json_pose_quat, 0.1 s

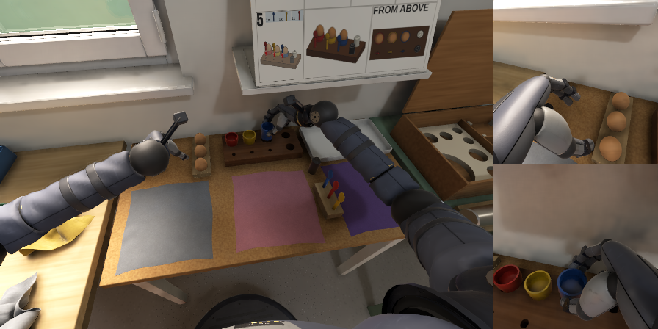R 679 -189 86, 12 57 -81, 99 -10 7, 40, tips 15 18 124, 24 73 125, 6 73 125, -10 43 56, -22 42 51. L 592 120 123, 37 -34 -86, -77 -64 -8, 64, tips 15 -7 124, 24 -86 125, 6 -86 125, -9 -40 66, -21 -39 60. Base. Head -10 52. Camera 124 -13 610, 61 -11 -79, -17 -98 0
{"right": {"position": [0.679, -0.189, 0.086], "rotation": [0.178, -0.699, -0.647, -0.248], "gripper": 0.040, "thumb": [0.015, 0.018, 0.124], "index": [0.024, 0.073, 0.125], "middle": [0.006, 0.073, 0.125], "ring": [-0.010, 0.043, 0.056], "little": [-0.022, 0.042, 0.051]}, "left": {"position": [0.592, 0.120, 0.123], "rotation": [0.073, 0.870, -0.419, 0.251], "gripper": 0.064, "thumb": [0.015, -0.007, 0.124], "index": [0.024, -0.086, 0.125], "middle": [0.006, -0.086, 0.125], "ring": [-0.009, -0.040, 0.066], "little": [-0.021, -0.039, 0.060]}, "base": [0.000, 0.000, 0.000], "head": [-0.174, 0.908]}

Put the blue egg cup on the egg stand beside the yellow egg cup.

{"right": {"position": [0.679, -0.189, 0.081], "rotation": [0.176, -0.701, -0.648, -0.239], "gripper": 0.025, "thumb": [0.017, 0.034, 0.121], "index": [0.023, 0.066, 0.124], "middle": [0.006, 0.065, 0.123], "ring": [-0.010, 0.042, 0.056], "little": [-0.021, 0.041, 0.052]}, "left": {"thumb": [0.015, -0.006, 0.124], "ring": [-0.010, -0.040, 0.066]}}
